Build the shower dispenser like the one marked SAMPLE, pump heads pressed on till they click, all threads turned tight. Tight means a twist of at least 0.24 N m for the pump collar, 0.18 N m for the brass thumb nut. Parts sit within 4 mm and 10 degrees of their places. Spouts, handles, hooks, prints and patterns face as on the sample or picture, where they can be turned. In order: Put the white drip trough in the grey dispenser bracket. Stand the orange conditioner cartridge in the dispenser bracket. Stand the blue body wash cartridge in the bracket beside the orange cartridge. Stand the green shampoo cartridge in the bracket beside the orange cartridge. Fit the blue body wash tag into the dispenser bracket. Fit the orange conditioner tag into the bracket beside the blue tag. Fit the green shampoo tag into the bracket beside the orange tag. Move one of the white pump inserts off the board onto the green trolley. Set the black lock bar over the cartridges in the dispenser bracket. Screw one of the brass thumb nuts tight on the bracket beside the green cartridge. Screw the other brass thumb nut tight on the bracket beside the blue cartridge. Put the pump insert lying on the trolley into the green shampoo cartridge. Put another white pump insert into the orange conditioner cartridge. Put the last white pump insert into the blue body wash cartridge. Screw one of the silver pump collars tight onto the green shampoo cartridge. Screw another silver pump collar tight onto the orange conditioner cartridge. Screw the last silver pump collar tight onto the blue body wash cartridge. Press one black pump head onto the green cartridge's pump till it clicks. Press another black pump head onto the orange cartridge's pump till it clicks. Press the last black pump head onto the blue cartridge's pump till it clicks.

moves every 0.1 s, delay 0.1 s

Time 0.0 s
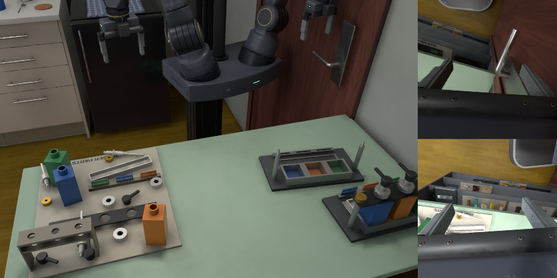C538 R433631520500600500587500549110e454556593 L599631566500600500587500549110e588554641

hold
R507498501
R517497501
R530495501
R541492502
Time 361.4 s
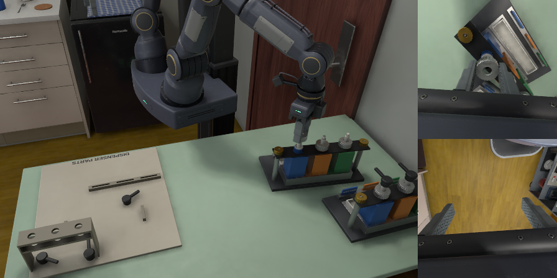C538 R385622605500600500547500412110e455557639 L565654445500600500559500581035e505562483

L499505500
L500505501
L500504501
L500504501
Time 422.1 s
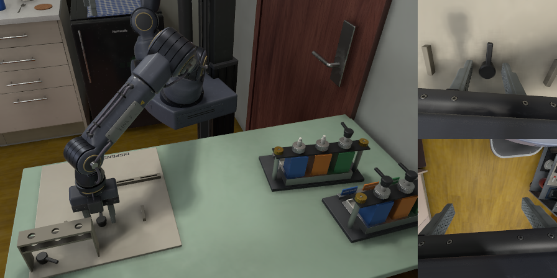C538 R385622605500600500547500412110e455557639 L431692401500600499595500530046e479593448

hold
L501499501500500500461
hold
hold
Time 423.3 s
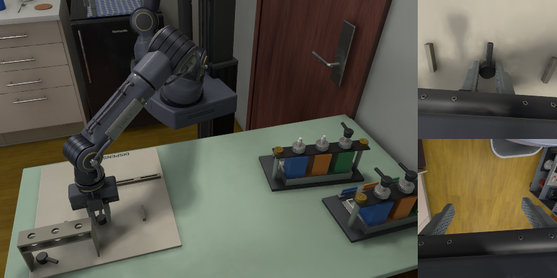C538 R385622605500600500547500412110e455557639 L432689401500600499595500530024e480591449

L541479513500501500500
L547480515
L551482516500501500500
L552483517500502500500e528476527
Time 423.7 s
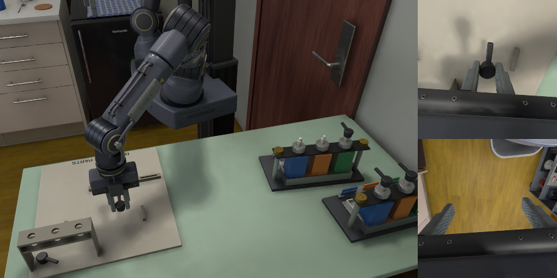C538 R385622605500600500547500412110e455557639 L447681405500600499596500529024e489580457

L552484517e525478528
L553484517e520478530
L552484517500501500500e515479530
L552484517500502499500
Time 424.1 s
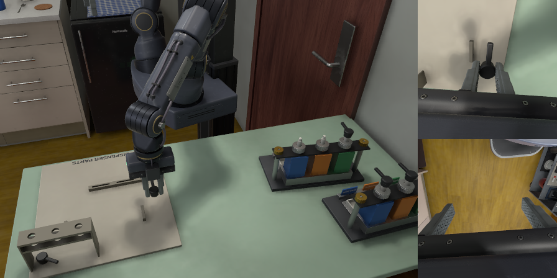C538 R385622605500600500547500412110e455557639 L468674412500600499596501527024e500570469

L552484517500502499500
L552484517
L553484517501501500500
L553485517501502500500
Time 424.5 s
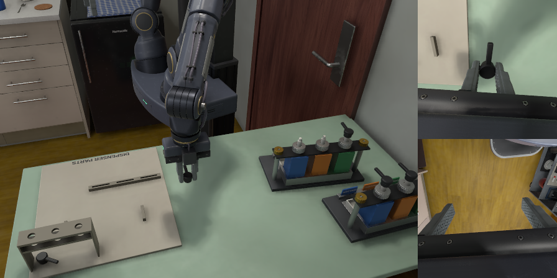C538 R385622605500600500547500412110e455557639 L490668419500600498597500525024e503562481

L553485517
L553484517500502500500
L552484517
L551485517500502499500
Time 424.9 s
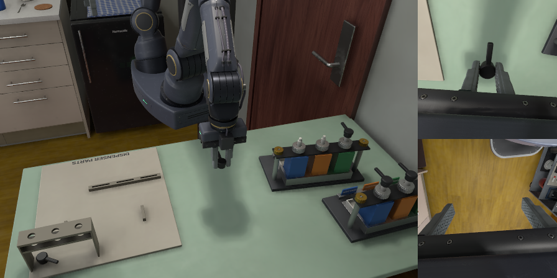C538 R385622605500600500547500412110e455557639 L515661427500600499597501522024e501557491

L552485517
L552485517500502500500
L552485516
L552485516500501500500
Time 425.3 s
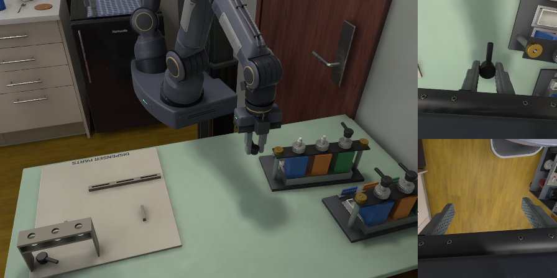C538 R385622605500600500547500412110e455557639 L534655433500600499598500520024e501557492

L551485517500501499500
L551486517500502499500
L553487517
L553490517500501500500e518512486
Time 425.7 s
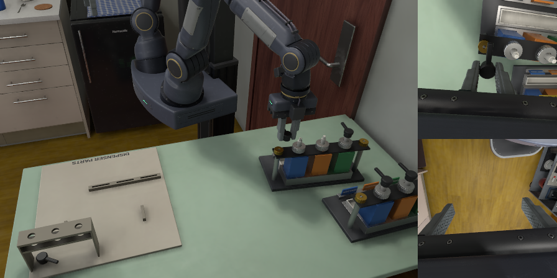C538 R385622605500600500547500412110e455557639 L559648440500600499598500518024e507560489

L551497517500502500500e520514484
L546503515e521516484
L534509511e518514488
L518512506500500499500
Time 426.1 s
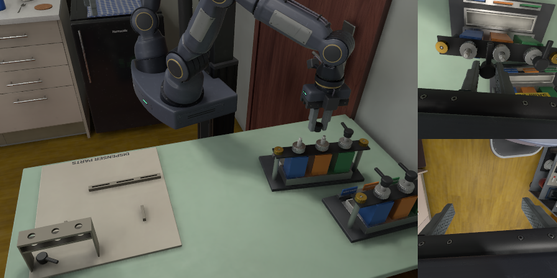C538 R385622605500600500547500412110e455556639 L579648447499600499599501516024e515566482

L506508503
L501503502
hold
hold
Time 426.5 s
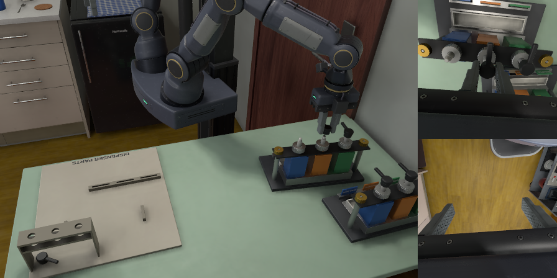C538 R385622605500600500547500412110e455556639 L582651448500600499599500516024e516567482

hold
hold
L498499500
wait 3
L499501501
L499503500
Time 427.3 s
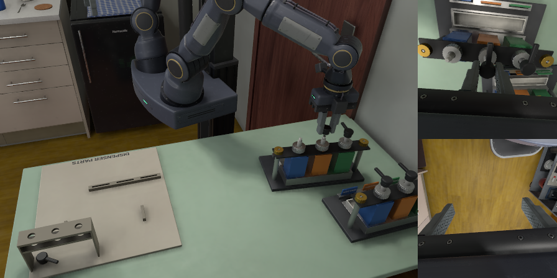C538 R385622605500600500547500412110e455556639 L582651447500600499599500516024e516567482

L499504500501500500500
L499505500
L499505501
L499505501
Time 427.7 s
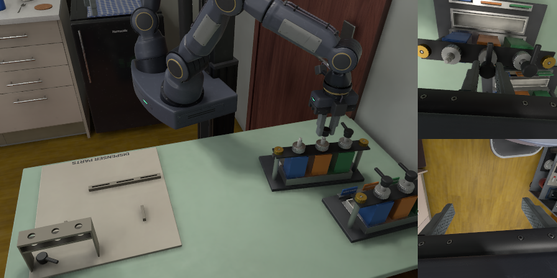C538 R385622605500600500547500412110e455556639 L582653447500600500599500516024e517567481

L499504500
L499506500
L499508501
L499509501
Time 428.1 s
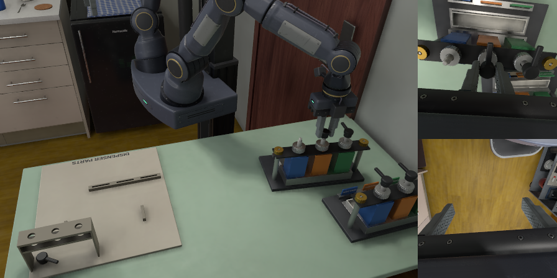C538 R385622605500600500547500412110e455556639 L582654447501600500599499516024e517568481

L499511501
L498512501
L498513501
L499514501
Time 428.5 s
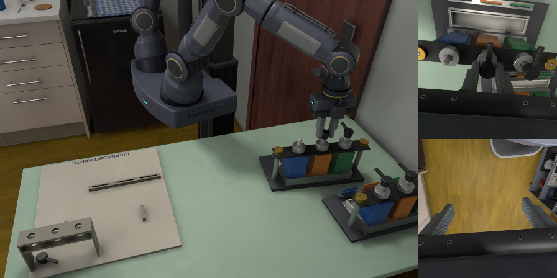C538 R385622606500600500547500412110e455556639 L582656447501600499599499516024e517568481

L499514501
L498517501
L498519501
L498521501
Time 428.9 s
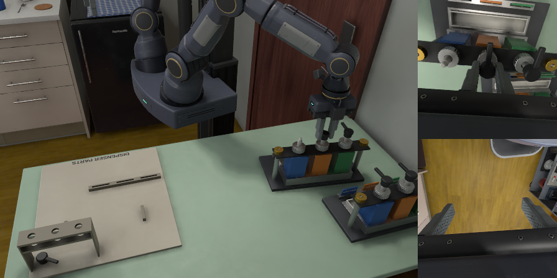C538 R385622606500600500547500412110e455556639 L582656447501600499599499516024e517568481

L498522501
L500501500501500501500
hold
hold
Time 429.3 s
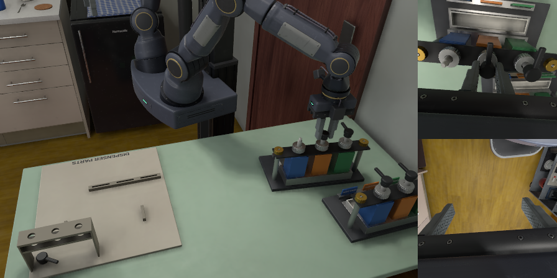C538 R385622605500600500547500412110e455557639 L582656447500600500599500516024e517568481

hold
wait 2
L498499501
L498498501
L499497501
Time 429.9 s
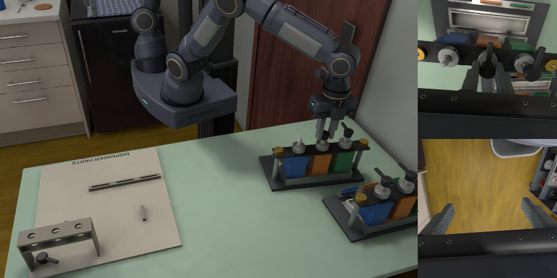C538 R385622605500600500547500412110e455557639 L582656447501600500599500516024e517568481

hold
hold
L499499501
R499501501
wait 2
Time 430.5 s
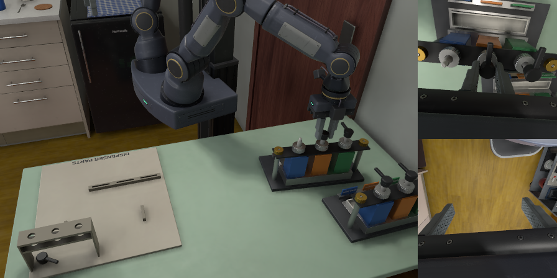C538 R385622605500600500547500412110e455556639 L582656447500600500599500516024e517568481

L499499501500500500512
hold
hold
hold
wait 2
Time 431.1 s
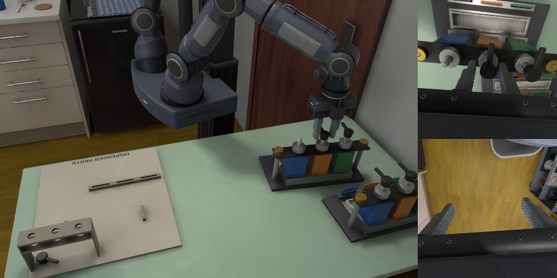C538 R385622605500600500547500412110e455556639 L582656447500600500599500516036e517568481

L499495500
L498485500
L490478497
L472479491497500500500
L455487485495500500464
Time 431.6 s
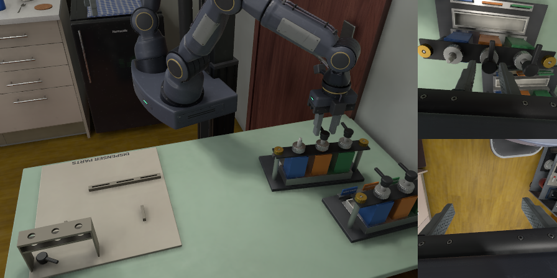C538 R385622605500600500547500412110e455556639 L580651447501600500599500516036e515566482

L448496483494500499500
L446503481493500498500
L445507481492500499500
L446508482492500499500
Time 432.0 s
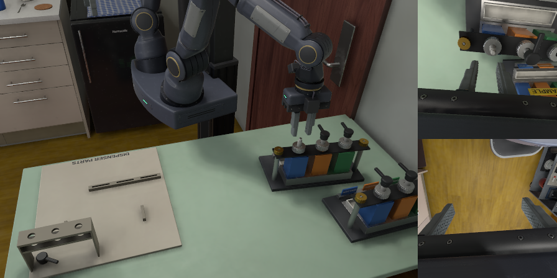C538 R385622605500600500547500412110e455556639 L560648440502600491599499516022e503558489

L447508482492500499500
L446509481492499499500
L447509482493499499500
L447509482493500499500
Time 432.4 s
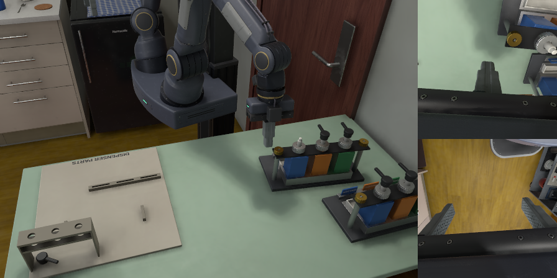C538 R385622605500600500547500412110e455556639 L535653431504598479598499517000e495553499

L446508482492500499500
L447508482492500499500
L448508482492500499500
L447509482492499499500
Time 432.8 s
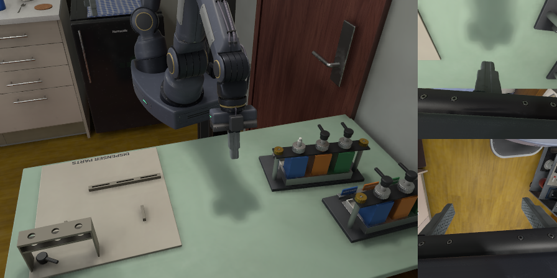C538 R385622605500600500547500412110e455556639 L515656424506595469599499517000e494552502

L446509481492499499500
L446509481492499499500
L448509482493499499500
L447509482492500499500
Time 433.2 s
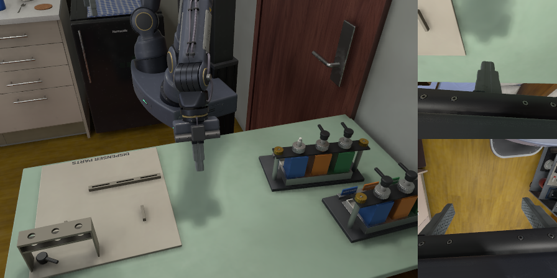C538 R385622605500600500547500412110e455556639 L490660415509590458598499518000e497555495

L448508482492500499500e507515467
L446508481491499499500
L448507480491499499500
L447507481492500499500
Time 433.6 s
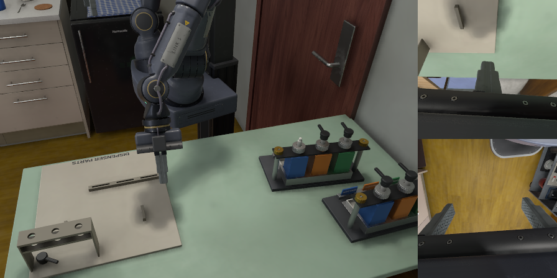C538 R385622605500600500547500412110e455557639 L470664409511586450598499518000e499560483

L446508482492499499500
L446508482491499499500
L448508482492500499500
L449508483492500499500e471531467
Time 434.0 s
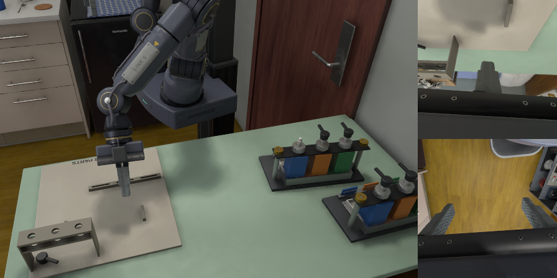C538 R385622605500600500547500412110e455557639 L447667400512579440598499519000e492571466

L448508483492500499500
L447508483492500499500
L449507482492500499500
L449508481492500499500
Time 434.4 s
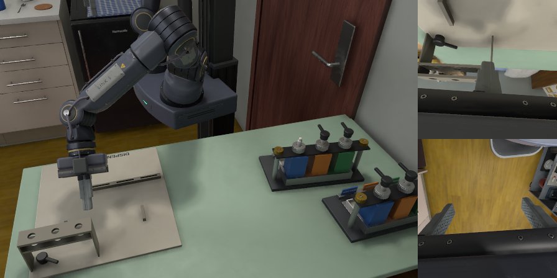C538 R385622605500600500547500412110e455557639 L423671392514571431598500520000e473587452

L450510479492500499500e457537487
L457512479493500499500
L470513480495500499500
L484510484497501499500
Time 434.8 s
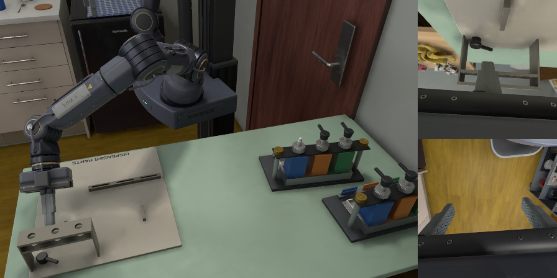C538 R385622605500600500547500412110e455557639 L403676383516563424598500520000e457601448

L494504491498501500500
L500500497
hold
hold
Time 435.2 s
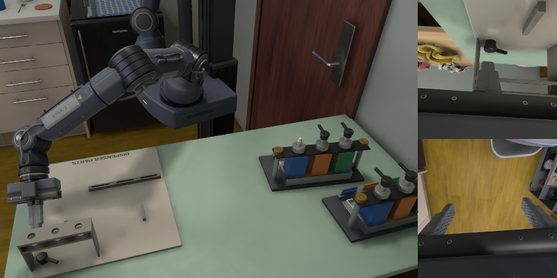C538 R385622605500600500547500412110e455557639 L400678380516561423598500520000e455603448

hold
hold
L502499501
hold
hold
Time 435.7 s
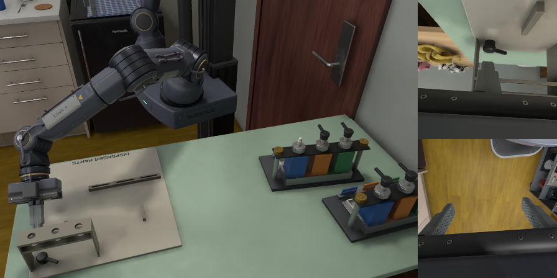C538 R385622605500600500547500412110e455557639 L400679380516561423598500520000e455603448

hold
L502502495
L504506490
L506509485
L506509484500499500500
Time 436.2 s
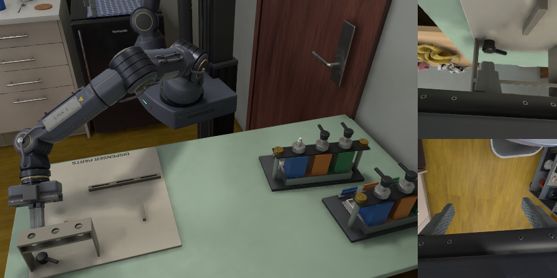C538 R385622605500600500547500412110e455557639 L401681377516562423598500520000e455606447

L506508484
L504507488
L503504493
hold
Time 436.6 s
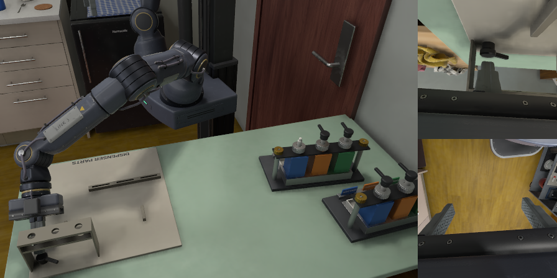C538 R385622605500600500547500412110e455557639 L403684371517562423598500521000e455609446

hold
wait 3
L500500501
L500501501
L501502501
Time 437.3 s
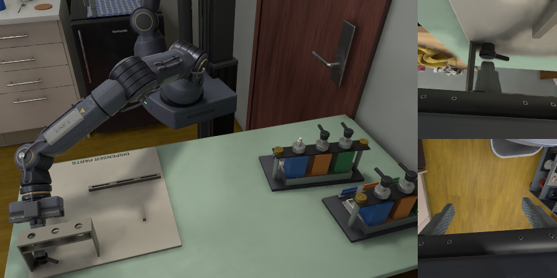C538 R385622605500600500547500412110e455557639 L403685370516562423598500521000e455610446

L501502501
L501502501500500501500
L500502501
L501503501
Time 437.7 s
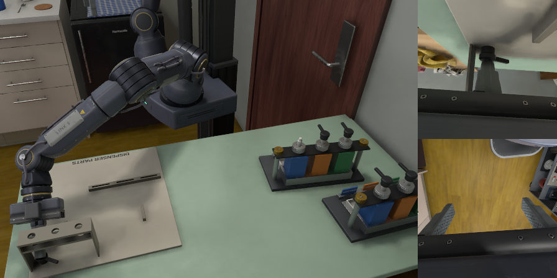C538 R385622605500600500547500412110e455557639 L403686370516561423598500521000e455610446

L501499501
L501499501500500500500
hold
hold
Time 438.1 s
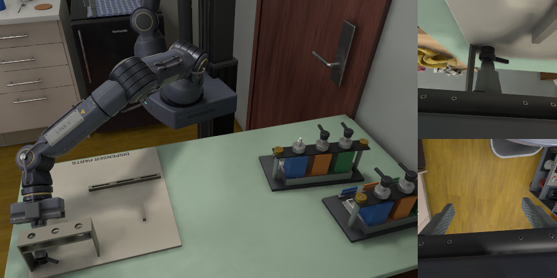C538 R385622605500600500547500412110e455557639 L403686370516561423598501521000e455610446

hold
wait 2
L499499505
L497500510
L496500514
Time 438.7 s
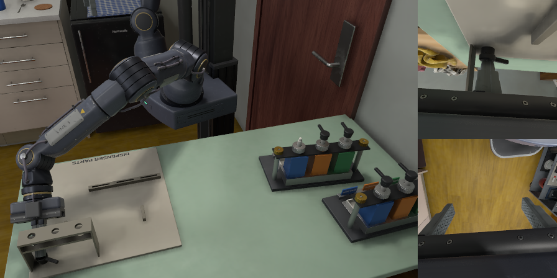C538 R385622605500600500547500412110e455557639 L403686372516561423598501521000e454609446

L497500515
L497500515
L497500515
L497500515
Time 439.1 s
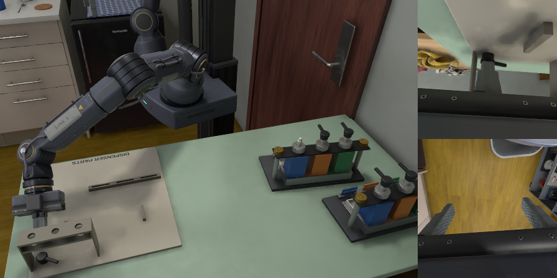C538 R385622605500600500547500412110e455557639 L401686377516561423598501521000e454608447

L497500515
L497500514
L497500514
L497501514
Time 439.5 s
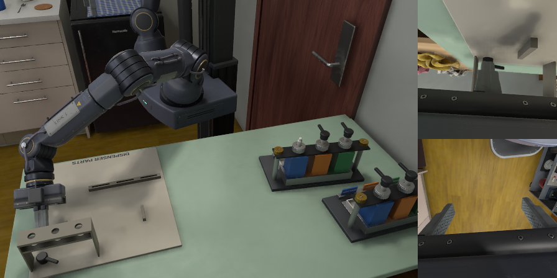C538 R385622605500600500547500412110e455557639 L400687383516561423598501521000e452606448

L496501514
L497501515
L497501514
L498500510
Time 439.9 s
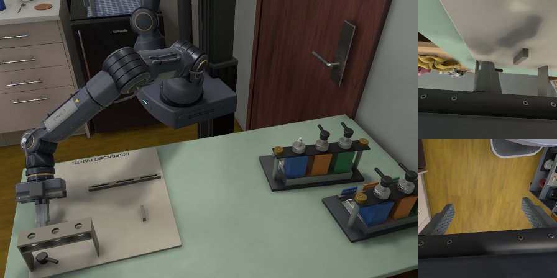C538 R385622605500600500547500412110e455557639 L398687390516561423598501521000e450605449

hold
hold
hold
L504497490499499499500
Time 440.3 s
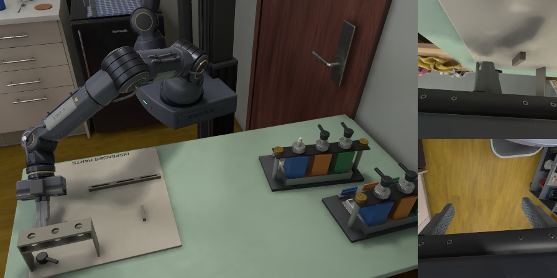C538 R385622605500600500547500412110e455557639 L398688391516561423598501521000e450605449

L507494480497497499500
L510493471496496499500
L510493470496496499500
L509495473
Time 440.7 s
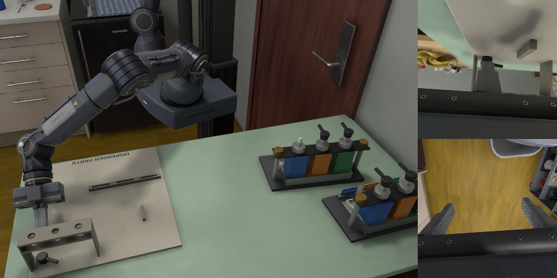C538 R385622605500600500547500412110e455557639 L401685380521557421597500526000e450608449

L507497478499499500500
L506498481
L506499482499500500500e503510495
L505500486
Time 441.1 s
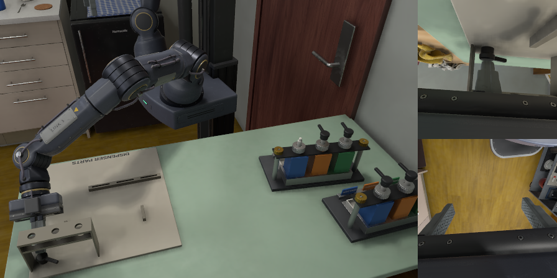C538 R385622605500600500547500412110e455557639 L403685371522557420596500527000e450611447

L504502489
L503503492
L502503495
L500502501
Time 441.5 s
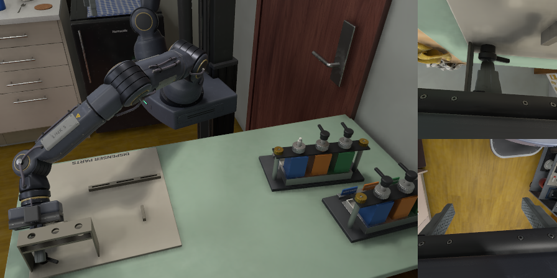C538 R385622605500600500547500412110e455557639 L404686367522556420596500527000e451613446

L499500505
L498499508
L499499508
hold
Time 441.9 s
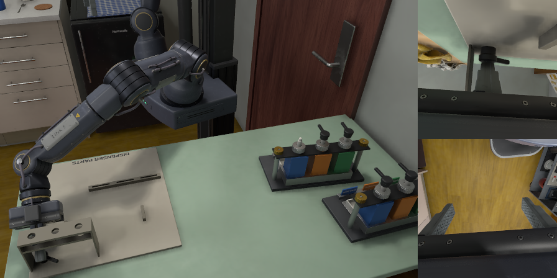C538 R385622605500600500547500412110e455557639 L404686369522556420596500526000e450612447

L500500503
hold
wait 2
L499500508
L497500515
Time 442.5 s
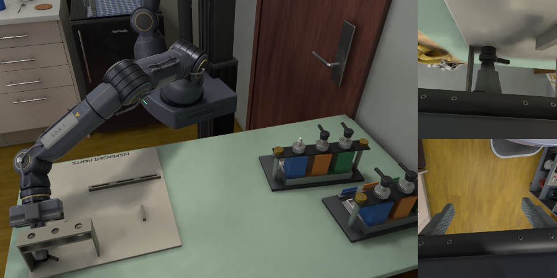C538 R385622605500600500547500412110e455556639 L404686370522556420596500526000e450612447

L495500519
L496498517
L496499518
L496499518
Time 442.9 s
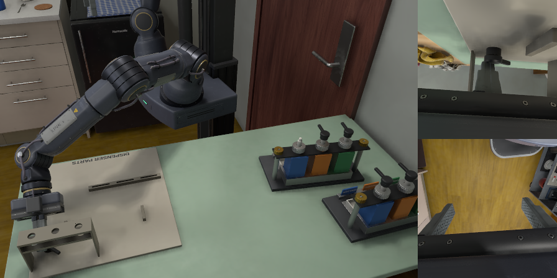C538 R385622605500600500547500412110e455557639 L402687377522556420597500526000e449609448

L496499518
L495499518
L495499518e498498502
L496499517e498499501
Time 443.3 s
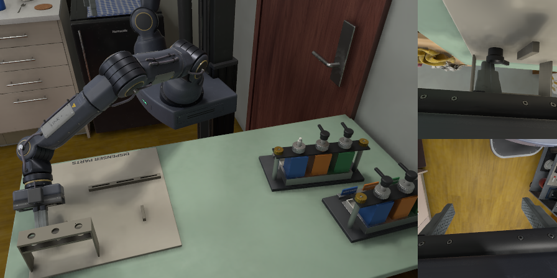C538 R385622605500600500547500412110e455557639 L400687383522556420596500526000e448608449

L499499511
hold
hold
hold
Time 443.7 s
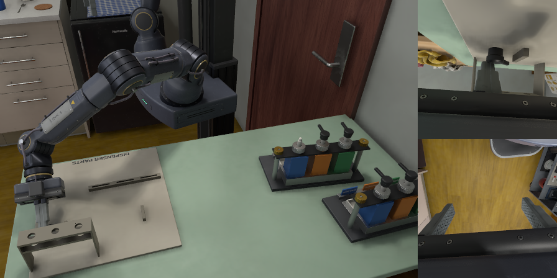C538 R385622605500600500547500412110e455556639 L399687388522556420596500526000e447607450

L500491503
L499484506501501499500
L499485507505505495500
L500492506509509491540
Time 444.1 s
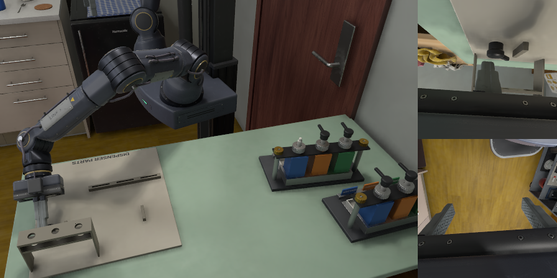C538 R385622605500600500547500412110e455556639 L399684389522556420597500526000e448605450

L500497504511511489540
L500499503512512489540
L500499503511512489540
L501499502511512489540
